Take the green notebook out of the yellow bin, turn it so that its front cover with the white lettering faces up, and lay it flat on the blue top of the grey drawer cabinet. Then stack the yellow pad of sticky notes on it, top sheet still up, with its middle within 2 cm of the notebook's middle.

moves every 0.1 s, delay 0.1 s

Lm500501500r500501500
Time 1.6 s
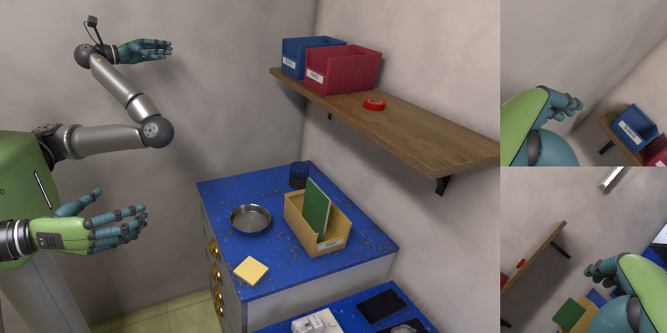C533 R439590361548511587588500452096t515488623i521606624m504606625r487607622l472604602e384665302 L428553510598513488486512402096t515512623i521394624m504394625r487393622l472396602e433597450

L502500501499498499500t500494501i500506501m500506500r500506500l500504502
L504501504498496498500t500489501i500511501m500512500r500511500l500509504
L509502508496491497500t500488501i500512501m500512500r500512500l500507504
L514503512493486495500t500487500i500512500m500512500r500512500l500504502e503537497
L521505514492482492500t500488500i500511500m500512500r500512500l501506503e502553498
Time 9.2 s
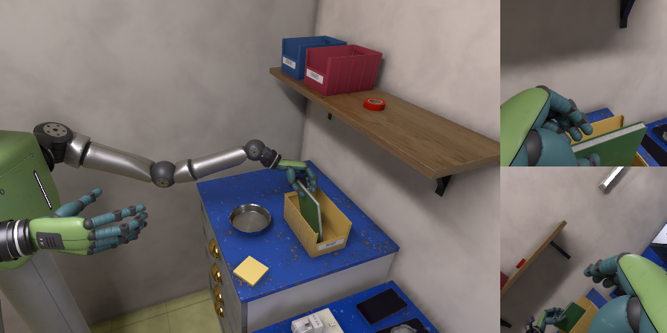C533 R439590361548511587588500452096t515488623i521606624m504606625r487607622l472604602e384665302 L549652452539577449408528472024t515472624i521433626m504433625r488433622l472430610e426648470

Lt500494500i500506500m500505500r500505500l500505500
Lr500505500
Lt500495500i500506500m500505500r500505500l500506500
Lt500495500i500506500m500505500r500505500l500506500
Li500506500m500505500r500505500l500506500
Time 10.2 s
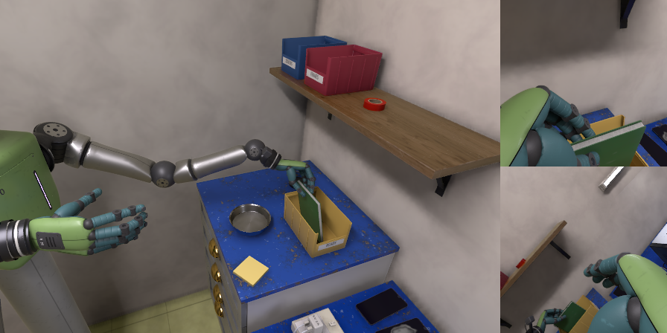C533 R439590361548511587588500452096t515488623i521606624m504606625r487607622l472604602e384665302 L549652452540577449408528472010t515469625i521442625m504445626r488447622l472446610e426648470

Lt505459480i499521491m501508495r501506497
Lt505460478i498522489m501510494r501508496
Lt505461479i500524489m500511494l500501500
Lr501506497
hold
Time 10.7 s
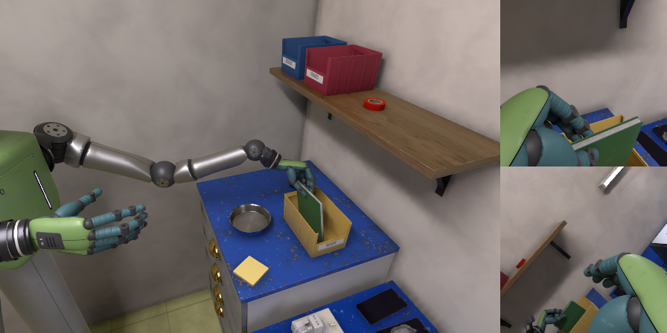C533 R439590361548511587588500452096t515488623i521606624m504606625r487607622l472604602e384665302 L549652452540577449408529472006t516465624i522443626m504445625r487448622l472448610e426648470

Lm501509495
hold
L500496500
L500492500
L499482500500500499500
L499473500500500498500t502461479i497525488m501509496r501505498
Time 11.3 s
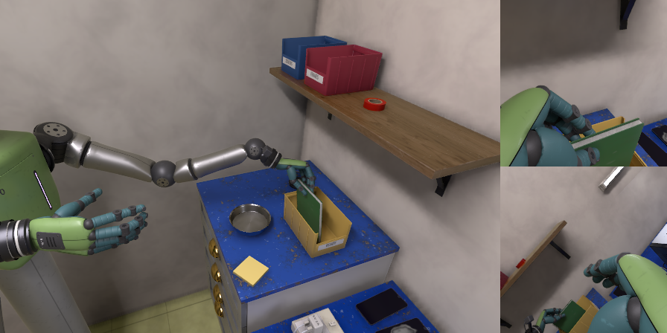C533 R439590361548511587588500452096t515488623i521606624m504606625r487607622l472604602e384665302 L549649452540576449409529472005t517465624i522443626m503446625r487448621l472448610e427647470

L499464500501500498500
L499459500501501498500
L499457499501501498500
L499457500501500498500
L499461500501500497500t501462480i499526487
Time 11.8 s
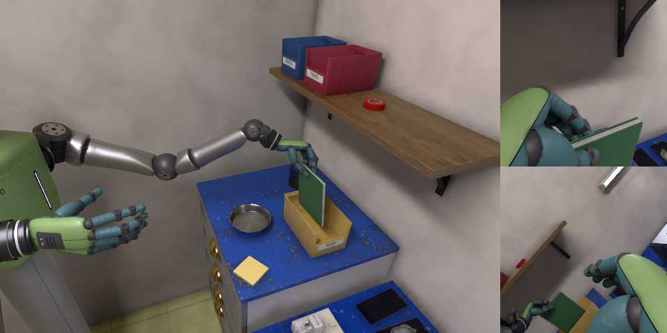C533 R439590361548511587588500452096t515488623i521606624m504606625r487607622l472604602e384665302 L548628451542576450409532473005t517464624i520443626m503445625r488448622l472448610e430638470

L499465500
L499474500
L499482500500500499500
L500491500
hold
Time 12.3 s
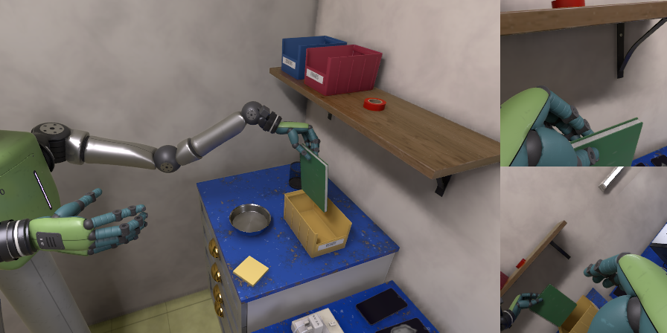C533 R439590361548511587588500452096t515488623i521606624m504606625r487607622l472604602e384665302 L548615452544575451410535473005t516464624i520443626m503445625r488448622l472448610e432632470

hold
L496500505500500499500
L492500512500501498500
L486500522501501498500t500462480
L480500531501500497500
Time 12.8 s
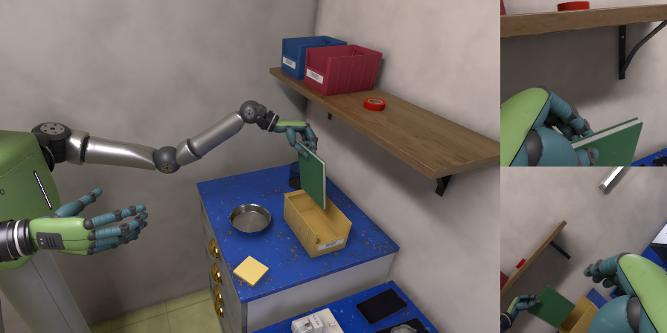C533 R439590361548511587588500452096t515488623i521606624m504606625r487607622l472604602e384665302 L545616457545575451411537474005t516464624i520443626m503445625r488448622l472448610e430636473

L474501538501501496500
L471502543501501495500
L469502546501501495500
L469502545501501496500
L470503544502501496500
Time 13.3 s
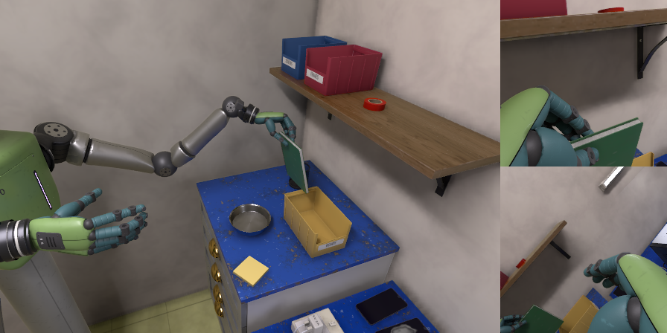C533 R439590361548511587588500452096t515488623i521606624m504606625r487607622l472604602e384665302 L529617479551572452414545476005t516464624i520443626m503445625r488448622l472448610e421649488

L472507543502501495500t499462481i499527487
L474515539501501496500
L476524535501501497500
L479533531501501497500
L481538529501500497500
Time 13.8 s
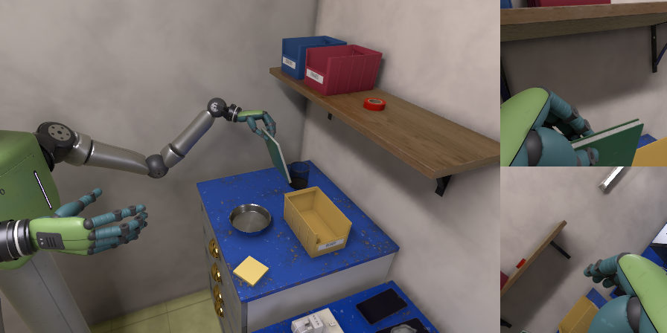C533 R439590361548511587588500452096t515488623i521606624m504606625r487607622l472604602e384665302 L516627499555569453417551478006t515465624i521443626m503445625r488448622l472448610e407661500

L482540529501500497500
L481539529501501497500
L483536527501501497500
L485533523
L489529514501500497500
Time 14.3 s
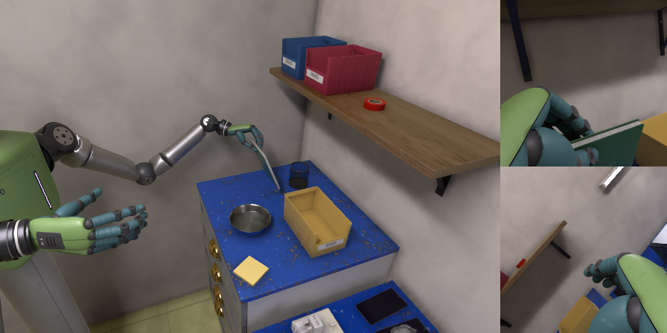C533 R439590361548511587588500452096t515488623i521606624m504606625r487607622l472604602e384665302 L506647514558567454419556480006t515465625i521443626m503445625r488448622l472448610e393671503

L490526506501500496500
L489522499503501494500
L486517495504501492500
L484512495504501491500t498462480i498527486
L485510494504501491500
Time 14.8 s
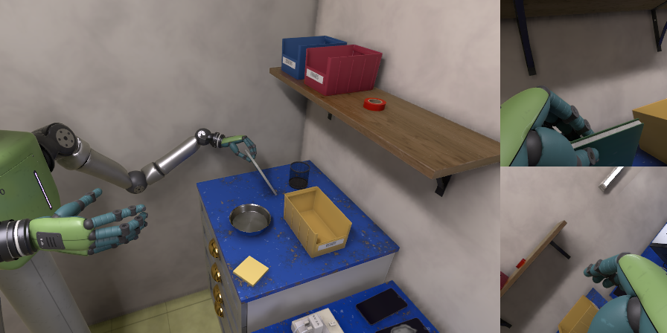C533 R439590361548511587588500452096t515488623i521606624m504606625r487607622l472604602e384665302 L500658514565562456427566484006t515465624i521443626m503445625r488448622l472448610e383680499

L489507496504500493500
L493504497503500496500
L496501499501501498500
L499501499
hold
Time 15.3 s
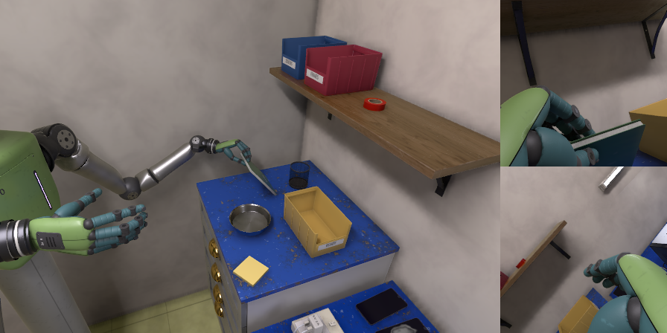C533 R439590361548511587588500452096t515488623i521606624m504606625r487607622l472604602e384665302 L497660513569559458432572487006t515465625i522444626m503445625r488448622l472448610e379684496

hold
L496502499502500499500t497465483i497524488m501509496
L492505497504501498500t495472488i498520491m501506497r501505498l501501499
L489508495505501498500t494479492i498516493m501504498r500504498
L487511494505501498500t496483494i500514494m501503498
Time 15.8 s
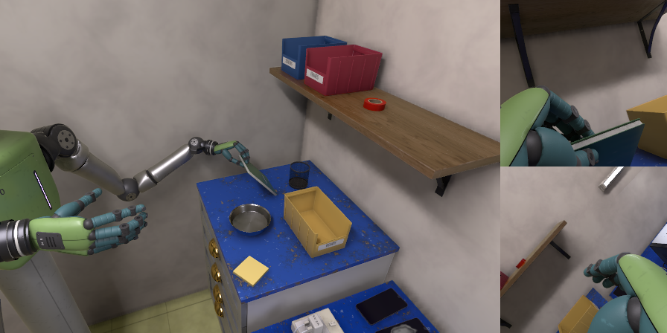C533 R439590361548511587588500452096t515488623i521606624m504606625r487607622l472604602e384665302 L494662511570559460433574491006t514466625i519444626m504445625r487448622l473449609e376685495

L484515493506501497500t497485495i501512495m501502499
L483517493507502497500t498486496i500509497m500501500r501503499l499500500
L483520493507502497500t499487496i499507498
L484522493507502497500t499488496i500506498m499500500r501502499l500499500
L485525493507502497500i500505498
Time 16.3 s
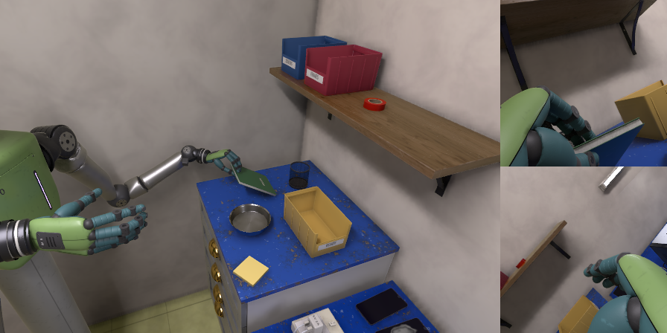C533 R439590361548511587588500452096t515488623i521606624m504606625r487607622l472604602e384665302 L485672508572560466437578502008t514469625i521446625m504445625r488448622l472449609e366691491

L486527493507502498500t499488497
L488527494507501498500t499488497i500503499m501500500r500501500
L491526495507501498500r500501500
L493525497507502498500
L495522498506502499500
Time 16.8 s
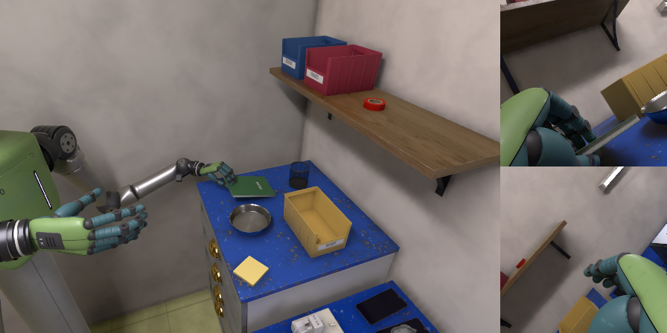C533 R439590361548511587588500452096t515488623i521606624m504606625r487607622l472604602e384665302 L479686505575560472442580514012t514472626i521445625m504444625r488447622l473448609e359694485

L497517497505502500500
L499512498504501500500
L500507499t499485496i500503499
hold
L501501499501501502500
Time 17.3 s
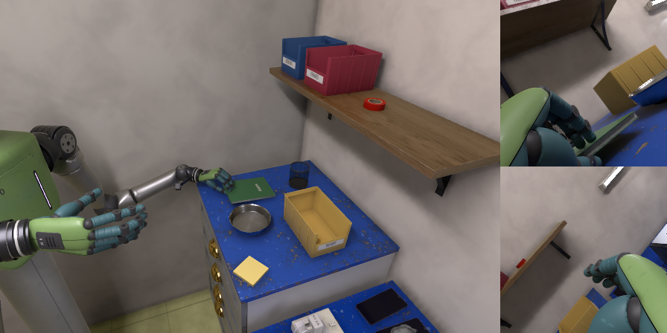C533 R439590361548511587588500452096t515488623i521606624m504606625r487607622l472604602e384665302 L478691505577559474444581519014t514474626i521445625m504444626r488447622l473448609e358695483

hold
Lt499488498i500502500m500501500r500501500
L500500500501500504500t499496500i500501500
L499500501502500507500t500501500i500500499m500499500r500499500
L499499501503500510500t500501500i500499500m500499500r500499500l500498500e497496514
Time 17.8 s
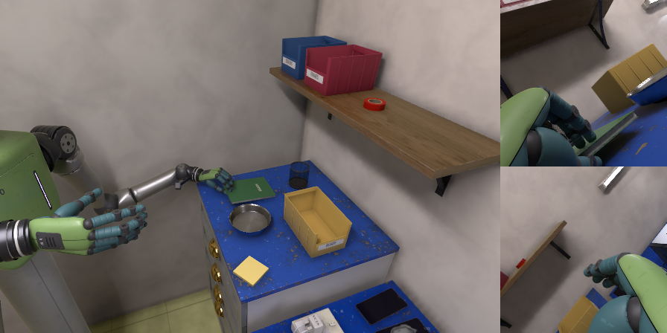C533 R439590361548511587587500452096t515488623i521606624m504606625r487607622l472604602e384665302 L478690505574563475441578521016t515474627i521444625m504443626r487447622l473448609e358694485

L499497501503500511500t499502500i500498500m500498500r500498500l500497500
L497496501503500510500t499503500i500498500m500498500r500497500l500497500
L495496502503500508500t499504499i500494500m500494500r500493500l500494500
L493497503t499506497i500488499m500489499r501490499l500488500
L491499503t500509497i500484500m500486499r500486499l500481501
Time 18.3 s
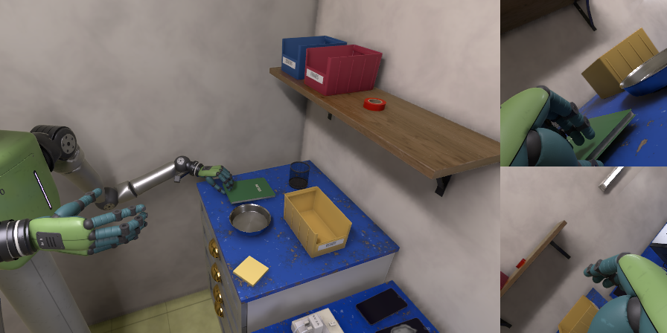C533 R439590361548511587588500452096t515488623i521606624m504606625r487607622l472604602e384665302 L476690506564574478430567524029t515480625i521436625m504435626r488439622l473440609e356692491

L490500503i500485500m500485499r500484500l500482501
L491500503t500504500m500490500l500487500
L493500503r500491500l500492499
L494500502
hold
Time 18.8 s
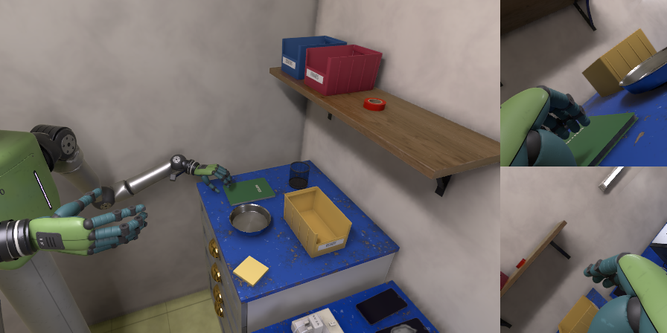C533 R439590361548511587588500452096t515488623i521606624m504606625r487607622l472604602e384665302 L471689507564574478430567524049t515485624i521421625m504421625r488421622l473419609e352692492

L499501501t500501501
hold
hold
L500497500t500502500
L501491499
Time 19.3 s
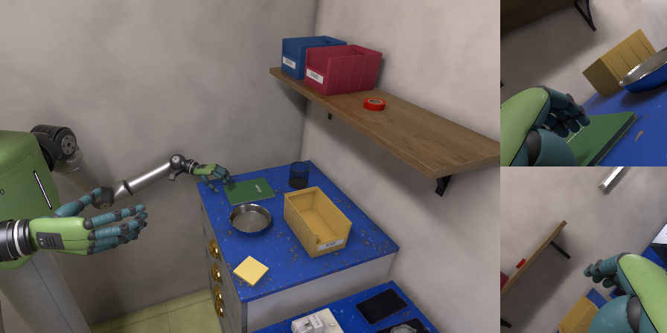C533 R439590361548511587588500452096t515488623i521606624m504606625r487607622l472604602e384665302 L471689507564574478430567524049t515485625i521421625m504421625r488420622l473418609e352692492

L501483497501501501500
L502477492502501501500t500499500
L505475482504500501500
L508477471507501502500
L511481459510501503500e515500496
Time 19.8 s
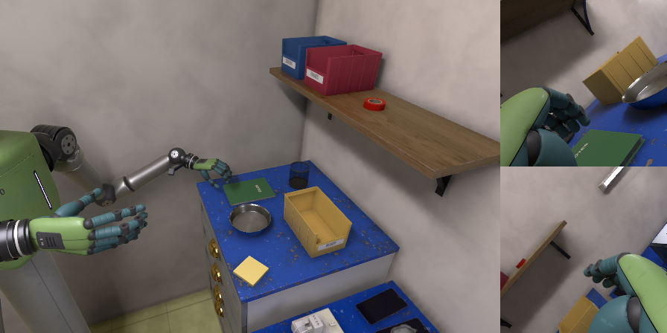C533 R439590361548511587587500452096t515488623i521606624m504606625r487607622l472604602e384665302 L473678500561577483428564529050t515486625i521421625m504421625r488420622l473418609e354691495

L513486450512501504500e520502490
L514489445512502505500e525502487
L514490445513502505500e530501484
L514491445513502505500
L514491444513501505500
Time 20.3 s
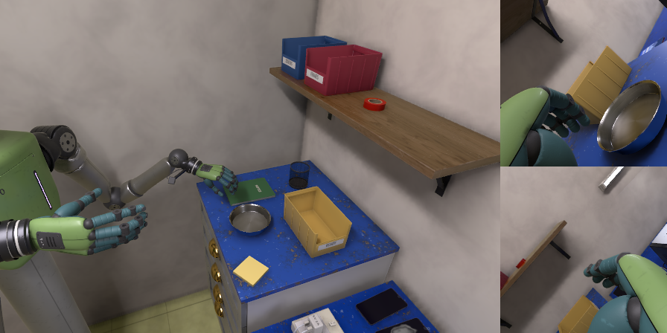C533 R439590361548511587587500452096t515488623i521606624m504606625r487607622l472604602e384665302 L480673472554584500424548544050t515486625i521421625m504421625r488420622l473418609e369691488

L514493444513501505500
L514497445513502504500e534495472
L514502444514502504500e532494468
L514506444514502505500e531492469
L514508445513502505500e532487480
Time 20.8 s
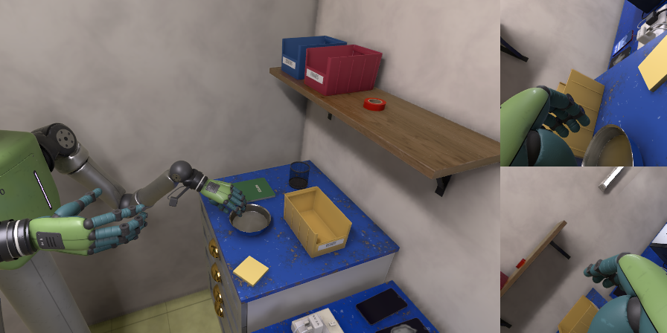C533 R439590361548511587587500452096t515488623i521606624m504606625r487607622l472604602e384665302 L488672443546586521422528556050t515486625i521421625m504421625r488420622l473418609e387688472

L514509445513502505500e535482488
L514509444513502505500e539476491
L514510445512501504500e540471490
L512509451511501504500e537470488
L510508458510502504500e532471486
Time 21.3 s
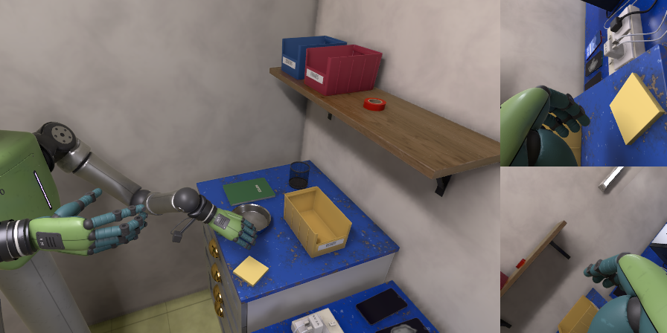C533 R439590361548511587587500452096t515488623i521606624m504606625r487607622l472604602e384665302 L495677414539583540421507561050t515486625i521421625m504421625r488420622l473418609e407675466

L507506471507502503500e523477490
L504504482504501501500e515483495
L502502491e508491499
hold
L500500500
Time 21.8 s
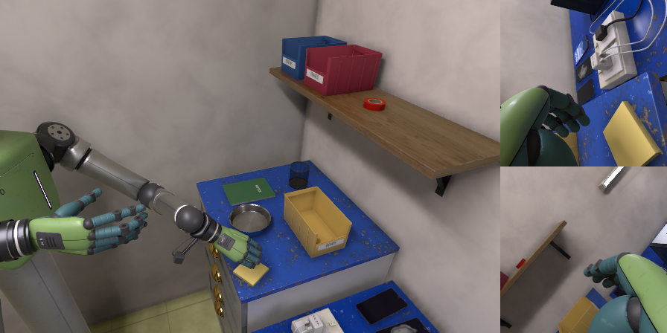C533 R439590361548511587588500452096t515488623i521606624m504606625r487607622l472604602e384665302 L498679406537581546422500563050t515486625i521421625m504421625r488420622l473418609e415667463

hold
Li500499500
Lt500503500i499495501m500505498r500501500
Lt499511501i497487502m500518489r500515494l501507500
Lt500520500i496480500m501530471r501534477l504528492
Lt500522498i495481497m502528459r502535459l506542472
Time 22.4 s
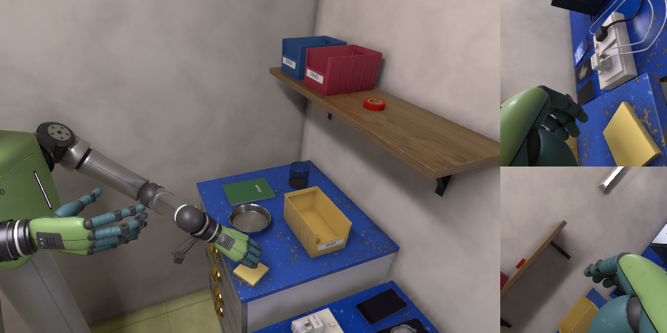C533 R439590361548511587588500452096t515488623i521606624m504606625r487607622l472604602e384665302 L498679406537581546422500563058t515497626i519406627m504441611r487439613l474431608e415667463

Li497488496m502514466r503520457l505531459
Lt500507498m501505481r502506473l502513464
Lm500501492r500501490l500500480
hold
Lr500500496l501499497
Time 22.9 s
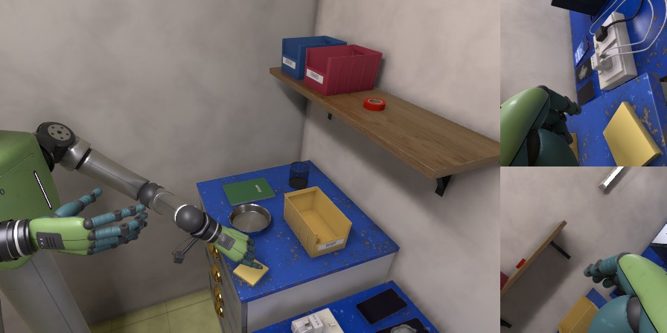C533 R439590361548511587588500452096t515488623i521606624m504606625r487607622l472604602e384665302 L498679406537581546422500563070t515512623i516398625m506456575r490460570l478461561e415667463

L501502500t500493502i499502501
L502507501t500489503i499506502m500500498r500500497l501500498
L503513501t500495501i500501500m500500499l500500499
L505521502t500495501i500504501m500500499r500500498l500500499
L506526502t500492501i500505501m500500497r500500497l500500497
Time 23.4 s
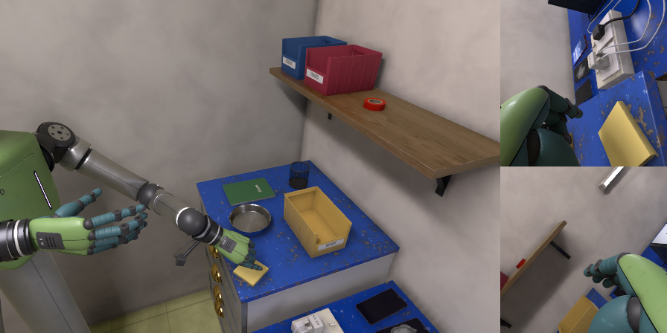C533 R439590361548511587588500452096t515488623i521606624m504606625r487607622l472604602e384665302 L499684406537581546422500563058t515504625i515405627m506456573r490460566l479461559e413668463

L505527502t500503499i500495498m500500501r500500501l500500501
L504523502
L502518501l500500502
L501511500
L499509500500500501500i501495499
